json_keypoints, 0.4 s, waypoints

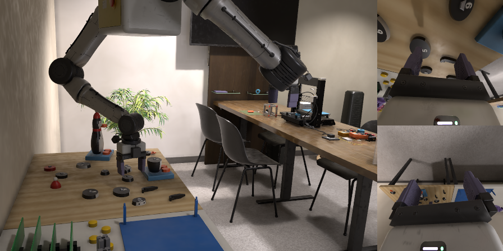R 536 -104 1136, 0 0 -100, 0 -100 0, 94. L 9 84 874, 0 0 -100, 99 13 0, 71. Base. Camera -377 -1110 1323, 45 87 -22, 89 -45 4
{"right": {"points": [536.0, -103.5, 1255.5, 536.0, -46.6, 1135.5, 535.9, -160.6, 1135.6]}, "left": {"points": [9.5, 83.9, 994.1, 54.7, 89.6, 874.0, -35.9, 77.7, 874.1]}, "base": [0.0, 0.0, 0.000]}

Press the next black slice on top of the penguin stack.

{"right": {"points": [536.0, -103.5, 1255.5, 536.1, -46.5, 1135.5, 536.1, -160.5, 1135.5]}, "left": {"points": [-37.2, 49.8, 966.7, 7.5, 59.2, 846.7, -81.9, 40.2, 846.7]}, "base": [-0.1, -0.2, 0.000]}
